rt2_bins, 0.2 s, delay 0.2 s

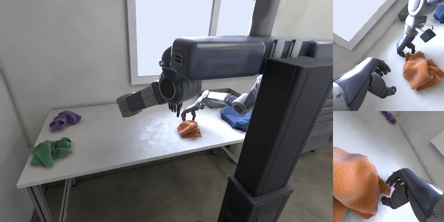R 632 -144 819, 1 1 -100, 60 80 1, 40, tips 15 20 124, 21 74 126, 4 74 126, -13 75 122, -28 77 109. L 526 -1 962, 0 0 -100, -96 28 0, 46, tips 15 -16 125, 21 -77 125, 4 -77 125, -12 -78 122, -28 -80 109. Base. Camera -390 439 1491, 83 -33 -46, -35 -93 4

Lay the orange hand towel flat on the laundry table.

0 128 128 126 128 128 128 151 128 128 128 128 128 128 128 128 128 128 128 128 128 128 128 128 128 128 128 128 128 132 128 128 128 128 128 128 128 128 128 128 128 128 128 128 128 128 128 128
